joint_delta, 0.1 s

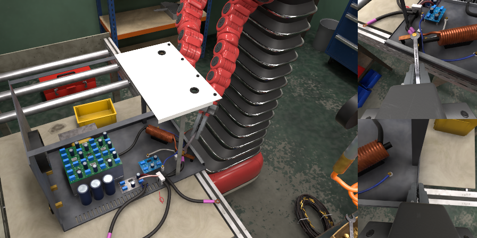R joints -68 2 14 21 3 -26 67, 467 81 43, 44 -3 -90, -1 -100 3, 3. L joints 42 -13 -19 26 2 -8 -48, 391 258 48, 59 38 -71, 52 -85 -2, 9. Torso joints 872. Camera 856 863 916, -37 -59 -72, -87 48 6

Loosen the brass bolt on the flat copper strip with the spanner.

R496502500497495500502497 L527497451487439524478491
